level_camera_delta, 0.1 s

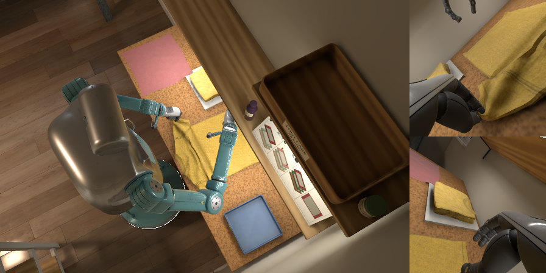R 105 1558 574, 3 99 17, 20 -17 96, 43, tips 15 18 124, 21 76 125, 5 76 125. L -166 1678 626, 2 100 -5, -95 0 -31, 0, tips 7 -50 120, 18 -52 125, 3 -55 126. Base. Camera 1698, -1 95 30, 100 1 0

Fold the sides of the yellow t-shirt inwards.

R500517500500500500501t500500500i500500500m500500500 L500499500500500500500t511483492i502516493m502510495
